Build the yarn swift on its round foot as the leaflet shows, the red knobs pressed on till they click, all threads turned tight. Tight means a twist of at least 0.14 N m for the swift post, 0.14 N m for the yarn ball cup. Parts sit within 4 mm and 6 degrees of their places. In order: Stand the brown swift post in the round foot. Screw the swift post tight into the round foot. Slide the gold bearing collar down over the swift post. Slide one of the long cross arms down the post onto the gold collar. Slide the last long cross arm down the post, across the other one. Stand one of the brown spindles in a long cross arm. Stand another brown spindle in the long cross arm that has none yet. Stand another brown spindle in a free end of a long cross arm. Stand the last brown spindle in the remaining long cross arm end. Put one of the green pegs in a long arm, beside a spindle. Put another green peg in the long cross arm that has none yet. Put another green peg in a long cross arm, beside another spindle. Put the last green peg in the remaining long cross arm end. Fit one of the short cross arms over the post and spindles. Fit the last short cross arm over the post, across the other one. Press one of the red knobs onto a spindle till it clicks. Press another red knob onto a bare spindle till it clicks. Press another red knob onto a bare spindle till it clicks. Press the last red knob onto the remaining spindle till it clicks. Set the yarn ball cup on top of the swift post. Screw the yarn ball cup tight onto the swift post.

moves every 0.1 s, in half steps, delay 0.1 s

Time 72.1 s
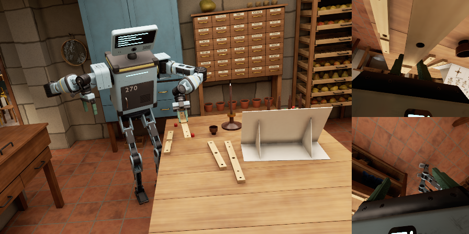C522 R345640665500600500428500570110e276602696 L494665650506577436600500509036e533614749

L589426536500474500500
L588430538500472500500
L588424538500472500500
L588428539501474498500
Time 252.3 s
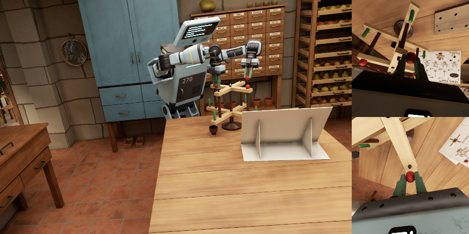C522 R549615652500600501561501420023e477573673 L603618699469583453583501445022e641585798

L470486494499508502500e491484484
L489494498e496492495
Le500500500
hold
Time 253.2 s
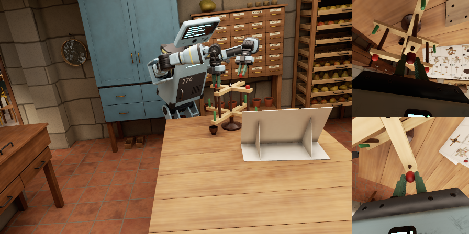C522 R549615652500600500561500421023e476573673 L595614697465582455579500439022e639582794

hold
hold
R514512507501502496500 L497512493499500497500
R524524514500500493500 L495522487
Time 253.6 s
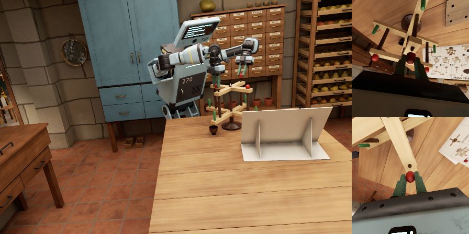C522 R549615652500600500561500420023e476573673 L595614697465582455579500439022e639582794

R518524510 L496524488
R506516502499500497500 L499516494
R502514501 L498512499
R499514502 L499514502
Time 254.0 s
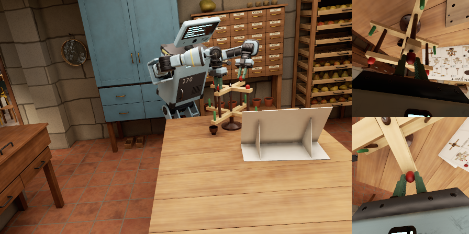C522 R552619653504600500560498420023e477575672 L594618695466582455579499439022e639584792

R498512499 L500514500
R498512499 L503512499
R500514500 L500514500
R500516500 L500516500
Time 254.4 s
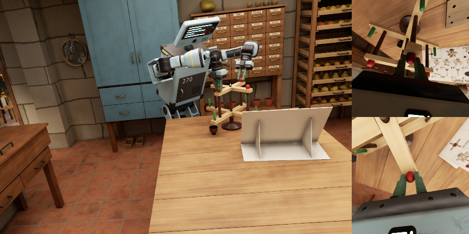C522 R552622653504600500560498420023e476577672 L594621695465582454579499439022e639585793

R500522500 L500522500
R501526498502500501500 L501528498
R501526496 L502528497
R502524494 L504526498
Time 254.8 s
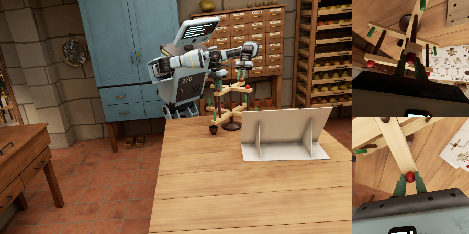C522 R552623654504600500560497420023e476577672 L594621695465581453579498439023e639586793

R501514496 L503518499
R502504497 L501510498
R502496497 L501502498
R499492497 L501496498
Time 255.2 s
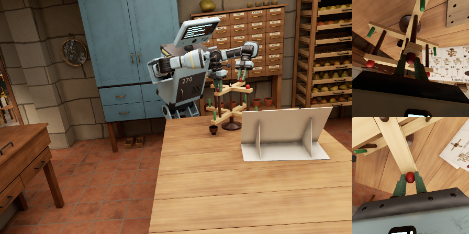C522 R552623654504600501560498420023e476578672 L594621695465581454579499439022e640586793

R498488499 L500490500
R500488500 L498488499
hold
hold
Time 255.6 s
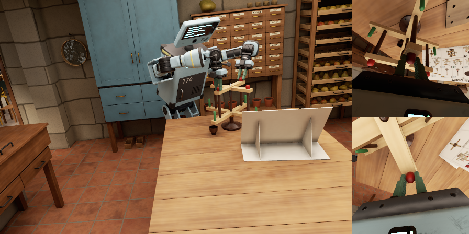C522 R552621653504600501560498420023e476577672 L594620695466582455579499439022e639585792

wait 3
R500502500
Re500496500
hold
hold
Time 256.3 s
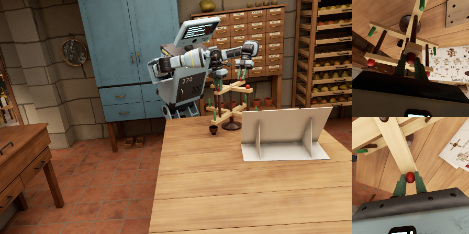C522 R552621653504600501560498420023e476577672 L594620695466582454579499439022e639585792

hold
hold
R500508500 L502506501
R501514498 L498512503500498500500
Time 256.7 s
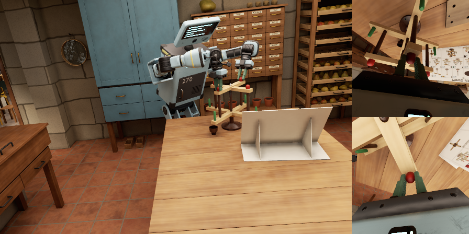C522 R552621653504600501560498420023e476576672 L594620695466582454579499439022e639585792

R512512489 L487510513500484500500
R526502479 L474504521500468500500
R536502476 L466504525500458500500
R540502474 L461504524502454501500
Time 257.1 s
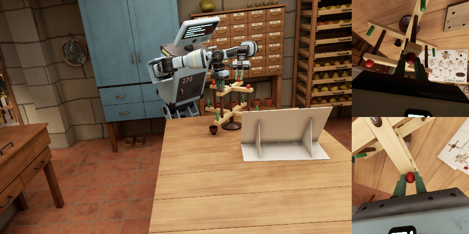C522 R556623650504600501560499420023e480578673 L590621698474582449588498452022e640583795

R542502478 L459504521502454501500e487460494
R545500480 L457504517502454501500e479456478
R545500484 L455504513502454501500
R544500489 L456504508502456501500
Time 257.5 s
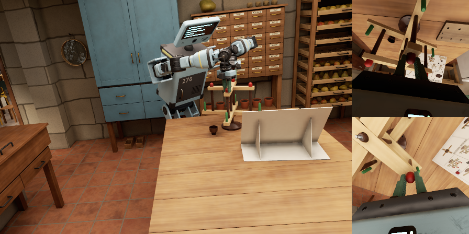C522 R566623646504600501560499420023e493579677 L582621703493582443599498485022e637575794

R536502493 L465502505502466501500
R526500498 L474502502502476501500
R516500499 L483502500501484503500
R510500500 L488502499499488502500
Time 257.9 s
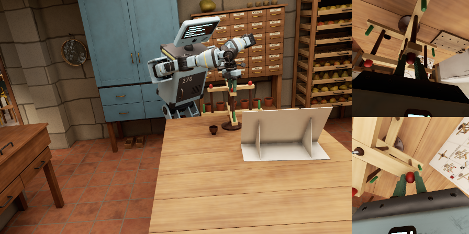C522 R572623645504600501560499420023e505580684 L575621704506582443600498508022e631569786

R507500500 L494502498
hold
R494502501 L504502498502506501500
R490502500 L508502498502510501500
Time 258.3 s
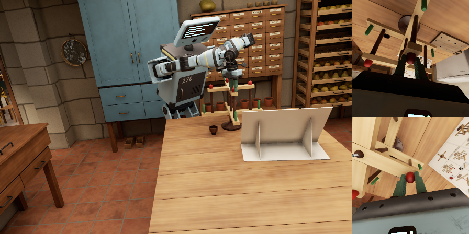C522 R573623645504600501560498420023e508581686 L574621704508582443599498512022e629568784

R490500500 L508502498499508502500
hold
R500502500 L501502498
hold
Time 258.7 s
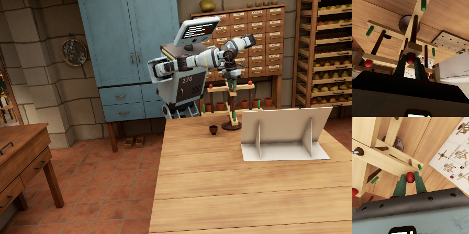C522 R572623645504600501560498420023e505580683 L575621704505582442600499508022e631569786

R500502500500500500517
hold
hold
hold
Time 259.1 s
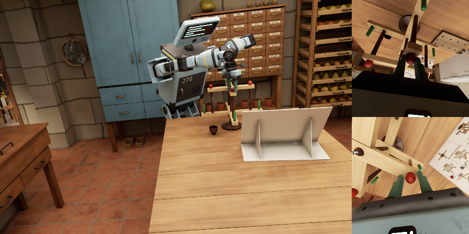C522 R572623645504600501560498420040e505581683 L575621704505582443600499508022e631569786

R500496500
R501482498497500498500
R501466498495500494500 L499500502
R498460499495500494500 L493500503
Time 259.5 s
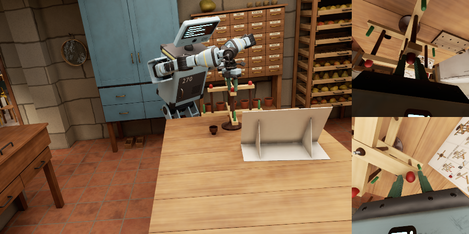C522 R572620645505600499560496420040e504580683 L575621704505582443600499507022e631569786

R498464499495500494500 L487502501
R500478500 L486502500502500501500
R500492500 L488500499
hold
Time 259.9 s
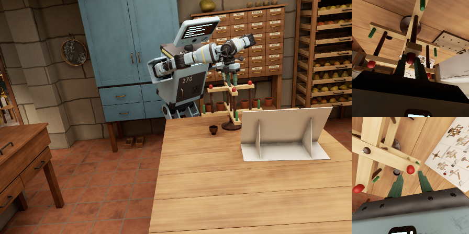C522 R572614645509600496560492421040e501576682 L573621704505582443600499507022e630569784

hold
L504502501
L510502500e502496508
Re498492499 L510502500
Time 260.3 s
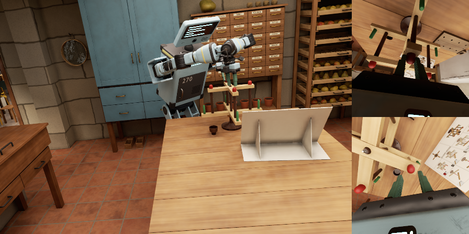C522 R572614645509600496560492421040e501576682 L573621704505582443600499507022e630569784

hold
hold
hold
hold
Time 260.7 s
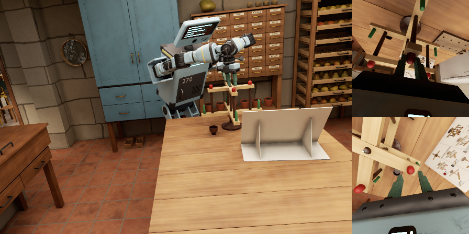C522 R572614645509600496560492421040e501575683 L574621704505582443600499507022e630568785

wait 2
L500500500501500498518
hold
L500500500500500500500
hold
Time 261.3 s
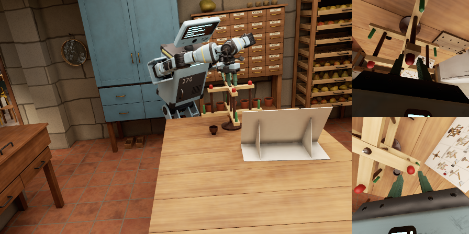C522 R572614645509600496560492421040e501575683 L574622704505582443600499507041e630568785

R489494498500486500539 L500488500
R470486494499460502500 L500466500
R451480491498436503539 L508448506502490501500
R440484493498420503500 L524442514502472501500
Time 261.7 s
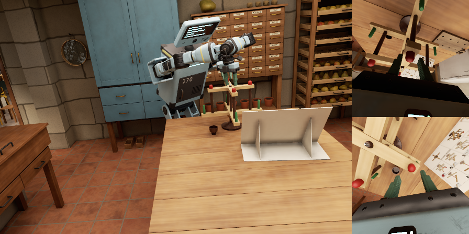C522 R569613644509600497571492430059e498574681 L574618704505582443600499507040e630567786

R440494495498412503500 L550454527501456503500
R442506499499410504500e439504475 L576480538501442503500e505480535
R447522503499410504500e443510478 L592504546502434501500e507484536
R452534503501410503500e447520478 L596514551500434500500e507494532
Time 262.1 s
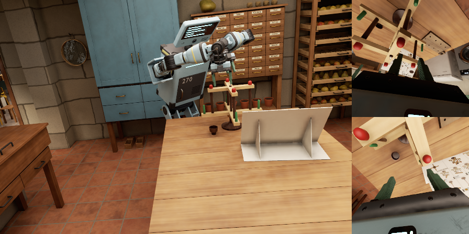C522 R556611643508600500599492486084e484574675 L584609709521583448593501537040e630561792

R453548502502410504500e453528480 L596518551501434498500e511500530
R457558499499410504500 L593520552502434497500e510502524
R462564498501410503500 L581520548502442497500e508504517
R467568499501410503500 L563518539501454498500e505504513
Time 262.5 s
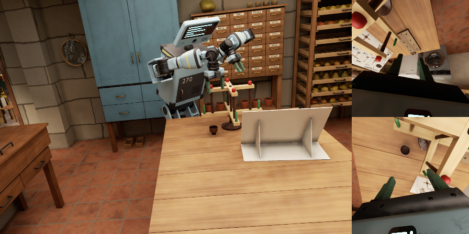C522 R546621643505600503586494551084e473580670 L605613720543583464564500577040e632561798

R471570500499412502500 L541510525499470497500e501502506
R473574501499412502500 L518504512501486498500
R477574499500410500500
R481574499500410500500
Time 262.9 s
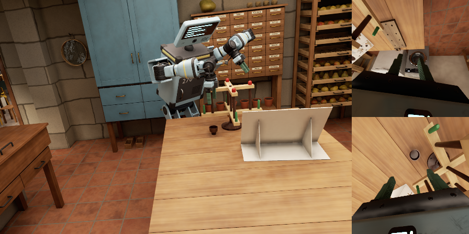C522 R539636643502600504535495594084e467588668 L614615726552582476544499590040e633561801

R488574504498410499500e486532495
R491572506498410499500e489526498
R496568509498412499500
R501566513498410499500
